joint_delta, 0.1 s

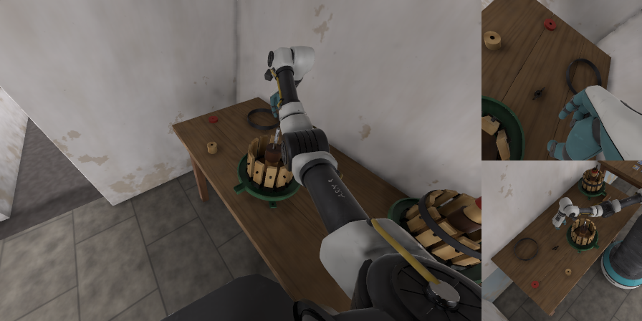R joints 71 25 48 14 -99 -16, 603 -474 223, -31 -2 -95, 95 -4 -31, 23, tips 15 20 124, 15 73 126, 6 43 74, -10 40 66, -21 39 60. Torso joints 311. Base. Head -26 43. Camera 94 -44 632, 61 -32 -72, -44 -90 2

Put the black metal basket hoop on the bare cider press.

R501499499498500500501t500500500i500499500m500500500l499500499 B518513489 E500500
